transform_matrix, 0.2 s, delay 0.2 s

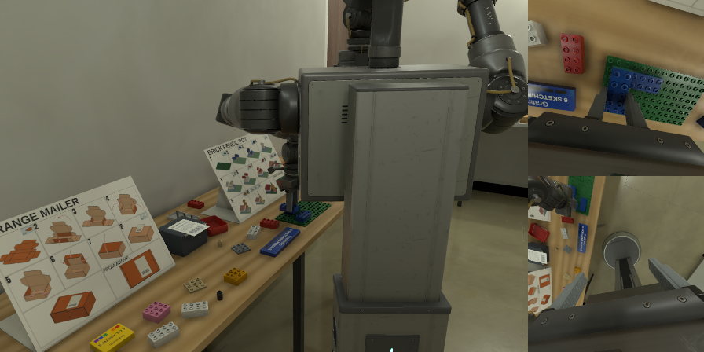R 317 5 485, 0 0 -100, 0 -100 0, 110. L 525 187 57, 3 4 -100, 86 -51 0, 30. Base. Camera -822 207 633, 95 6 -32, 5 -100 -3
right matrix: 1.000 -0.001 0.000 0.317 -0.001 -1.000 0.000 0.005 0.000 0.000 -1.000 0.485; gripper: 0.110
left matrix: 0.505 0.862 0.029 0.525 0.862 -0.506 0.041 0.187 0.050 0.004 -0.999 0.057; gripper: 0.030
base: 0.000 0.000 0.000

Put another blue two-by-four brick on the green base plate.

right matrix: 1.000 -0.001 0.000 0.317 -0.001 -1.000 0.000 0.006 0.000 0.000 -1.000 0.485
left matrix: 0.505 0.863 0.028 0.524 0.862 -0.506 0.041 0.186 0.050 0.004 -0.999 0.048; gripper: 0.000
